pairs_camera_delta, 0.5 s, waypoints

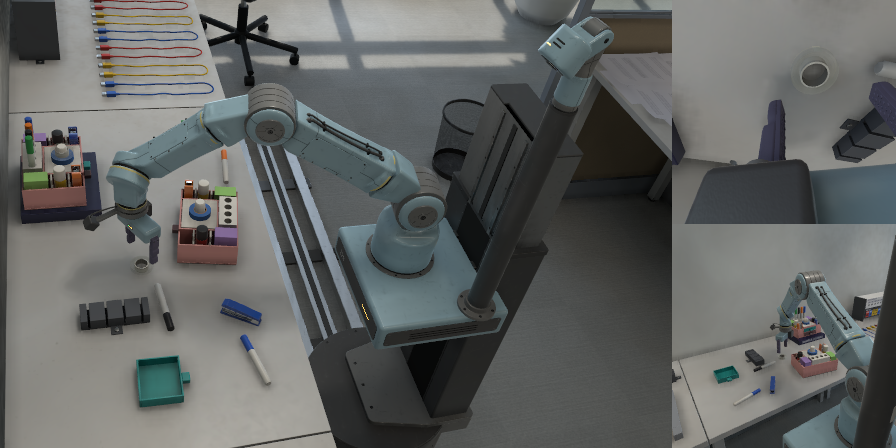R -457 33 1705, -16 72 67, 72 55 -42, 71. Base. Camera 1313, 16 -72 -67

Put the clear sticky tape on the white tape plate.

position x=-3 y=+42 z=+31 rotation rx=-0.1 ry=+0.0 rz=+0.2 | base forward=+0 left=+0 turn_left=+0.0
